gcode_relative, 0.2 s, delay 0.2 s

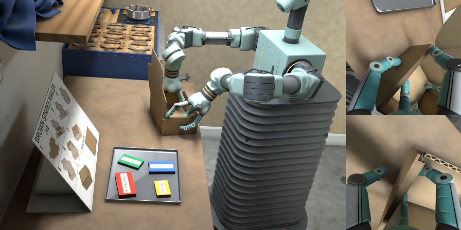R 506 -49 868, 1 -6 -100, 10 99 -6, 74, tips 0 -47 147, 35 17 146, -42 26 146. L 505 150 899, 62 1 -78, 78 1 62, 46, tips 0 68 147, 14 -8 147, -9 1 145. Base. Camera 922 1489 1787, -24 -82 -52, -97 23 8

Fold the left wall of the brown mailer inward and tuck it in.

T1 G91 G1 X1.4 Y2.1 Z9.3 A1.3 B-0.8 C-0.1 S74.3
T1 M100 (index) 2.1 2.3 0.1
T1 M100 (middle) 0.1 -1.0 0.1
T2 G91 G1 X0.0 Y0.0 Z0.0 A0.0 B0.0 C0.0 S30.6
